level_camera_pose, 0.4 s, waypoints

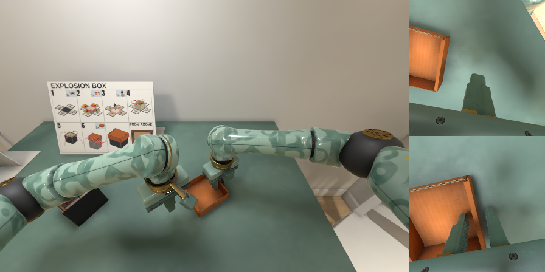R 51 501 314, 0 100 1, 82 0 57, 26. L -94 438 206, 0 100 -1, -81 0 -59, 0. Base. Camera 1326, 0 66 75, 100 0 0
R513625329500600501582500557026 L477610301500600499419500441000 B500500500

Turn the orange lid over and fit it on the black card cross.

R513625329500600501583500556000 L477610301501600498420499441000
